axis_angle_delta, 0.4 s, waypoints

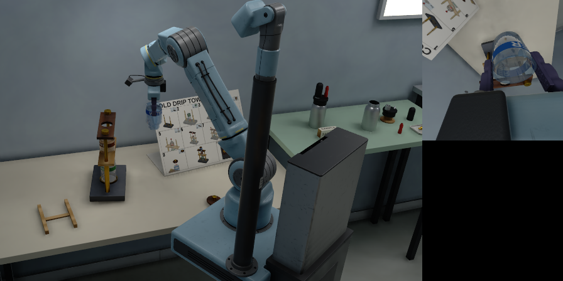R 586 -112 349, -1 -1 -100, -71 70 0, 57. Base. Camera -628 1089 1159, 54 -69 -49, -76 -64 6

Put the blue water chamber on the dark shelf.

position: 11.6 10.3 3.9; rotation: -0.22 -0.74 0.63 0.9; gripper: 4.7
base: 0.0 0.0 0.0
